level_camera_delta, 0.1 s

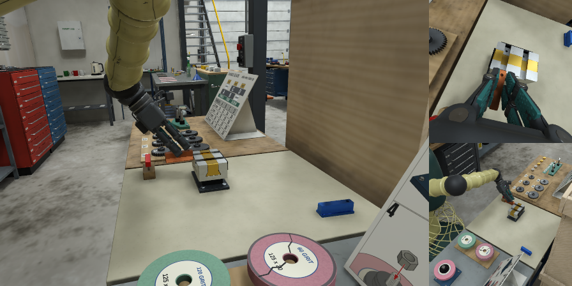R -109 250 771, 57 81 14, 23 0 -97, 16. Camera 357, -1 30 95, 100 3 0

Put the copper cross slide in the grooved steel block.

R501498500500500500485
